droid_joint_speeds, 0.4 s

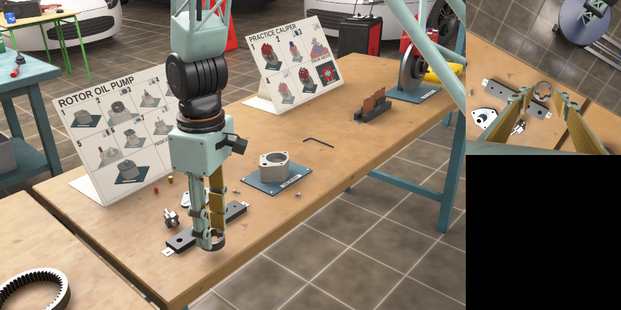R joints 7 42 122 3 16 -33, 664 -76 68, 0 2 -100, -38 92 2, 55. Torso joints 164. Base. Camera 60 378 644, 66 -58 -47, -68 -73 -6

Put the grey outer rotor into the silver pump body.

[0.33, 0.00, -0.30, -0.03, 0.29, 0.13, 0.74, 0.000, 0.000, 0.000, 0.000]
